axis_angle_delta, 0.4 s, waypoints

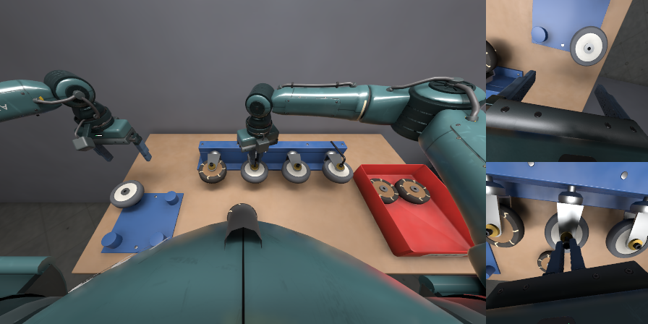R 459 -41 143, 0 0 -100, 33 -94 0, 12. L 435 350 183, 1 -1 -100, 0 100 -1, 110. Base. Head 0 50. Camera 106 0 549, 64 0 -77, 0 -100 0

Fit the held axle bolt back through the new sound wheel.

right position: 0.0 0.0 -2.2; rotation: -0.01 -0.03 -1.00 2.0; gripper: 0.0
left position: 0.0 0.0 0.0
head: 0.1 0.0
